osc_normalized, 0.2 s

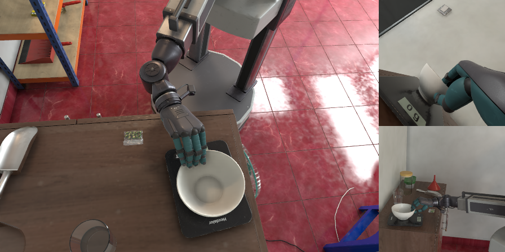R 628 359 71, 39 64 -66, 18 65 74, 6, tips 16 36 122, 21 60 122, 5 52 122, -13 56 119, -27 61 108. Camera 852 459 636, -43 -26 -86, -62 79 7

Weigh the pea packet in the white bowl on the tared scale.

[-0.001, 0.004, -0.016, -0.031, -0.001, -0.001, 1.00, -0.006, 0.000, 0.000, 0.000, 0.000, 0.000, 0.000, 0.000, 0.000, 0.000, 0.000, 0.000, -0.002, 0.013, 0.005]
